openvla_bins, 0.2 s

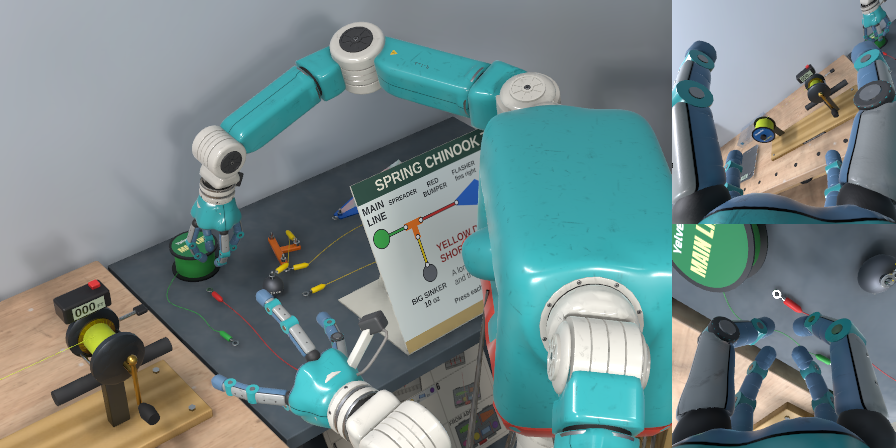R -213 51 1961, -10 79 60, 45 58 -68, 26, tips 0 -20 123, 20 0 123, 0 20 123, -20 0 123. L -68 141 1246, -64 -37 68, 76 -42 49, 126, tips 0 73 123, 73 0 123, 0 -73 123, -73 0 123. Base. Camera 1258, -3 -82 -57

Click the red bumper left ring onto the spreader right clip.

125 136 133 131 89 89 53 128 128 128 128 128 128 128 128 128 128 128 128 128 128 128 128 128 128 255 128 128 128 128 128 128 128 128 128 128 128 128 128 128 128
